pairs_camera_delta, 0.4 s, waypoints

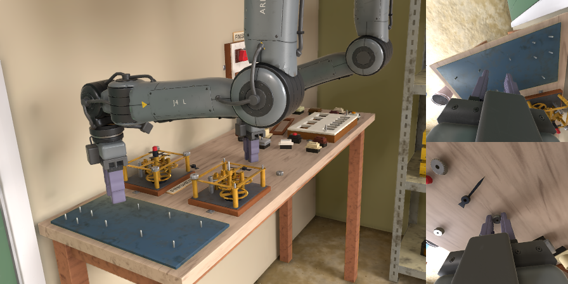R 121 47 1336, 6 95 30, -44 -24 87, 19. L -211 110 918, 6 95 30, -43 -24 87, 37. Base. Camera 455, -6 -95 -30

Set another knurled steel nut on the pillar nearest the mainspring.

R: position x=-3 y=-19 z=-17 rotation rx=+0.0 ry=-0.1 rz=+0.0 grip=-19 | L: position x=+0 y=+0 z=+0 | base forward=+0 left=+0 turn_left=+0.0
